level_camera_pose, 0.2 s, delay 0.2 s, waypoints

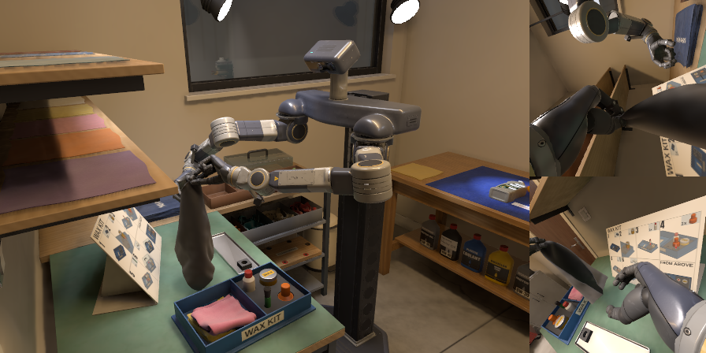R -294 560 1293, 53 42 -74, -81 0 -58, 40, tips 15 19 124, 24 74 125, 6 74 125, -10 40 66, -22 39 59. L -228 408 1069, -96 29 -3, 15 41 -90, 0, tips 16 -40 126, 24 -52 126, 7 -48 126, -10 -43 56, -22 -41 51. Base. Camera 1576, -1 35 94, 100 3 0
R426640573553542426419500442040t500500500i500500500m500500500r500500500l500500500 L443602517404529497515541410000t500500500i500500500m500500500r500500500l500500500 B500500500

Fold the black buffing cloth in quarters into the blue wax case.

R426640573553543427419501442040t500501500m500501500 L443603517404528503511544411000t501481493i498509497m498509495
